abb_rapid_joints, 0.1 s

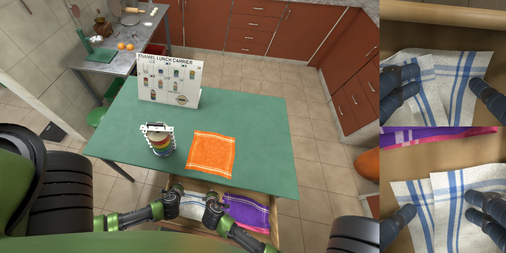R joints -66 -29 104 -41 -62 -99, 217 -68 722, -1 0 -100, -100 0 1, 53, tips 0 -38 145, 12 32 146, -12 32 146. L joints -59 -34 106 -40 -57 -103, 216 106 722, -1 0 -100, 100 0 -1, 54, tips 0 38 145, 12 -33 146, -12 -33 146. Torso joints 679. Base. Camera 97 15 1670, 52 11 -85, 21 -98 0
T_ROB_R: MoveAbsJ [-65.5,-29.5,103.7,-40.5,-62.4,-98.6], vmax, fine, tool0;
T_ROB_R: g_MoveTo 53.4;
T_ROB_R: Set_thumb [0.0,-38.3,145.5];
T_ROB_R: Set_index [11.5,32.1,146.4];
T_ROB_R: Set_middle [-11.5,32.4,146.4];
T_ROB_L: MoveAbsJ [-59.1,-34.1,106.0,-40.4,-56.5,-102.7], vmax, fine, tool0;
T_ROB_L: g_MoveTo 54.3;
T_ROB_L: Set_thumb [0.0,38.4,145.5];
T_ROB_L: Set_index [11.5,-33.2,146.2];
T_ROB_L: Set_middle [-11.5,-32.8,146.4];
Set_torso [678.7];
Set_base [0.0,0.0,0.0];

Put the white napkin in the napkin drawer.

T_ROB_R: MoveAbsJ [-66.0,-29.5,103.5,-40.4,-62.6,-98.2], vmax, fine, tool0;
T_ROB_R: g_MoveTo 62.7;
T_ROB_R: Set_thumb [0.0,-44.3,145.6];
T_ROB_R: Set_index [11.5,36.0,146.4];
T_ROB_R: Set_middle [-11.5,36.0,146.4];
T_ROB_L: MoveAbsJ [-60.0,-34.3,105.8,-40.4,-56.9,-102.0], vmax, fine, tool0;
T_ROB_L: g_MoveTo 62.8;
T_ROB_L: Set_thumb [0.0,42.2,145.6];
T_ROB_L: Set_index [11.5,-36.2,146.2];
T_ROB_L: Set_middle [-11.5,-37.1,146.4];
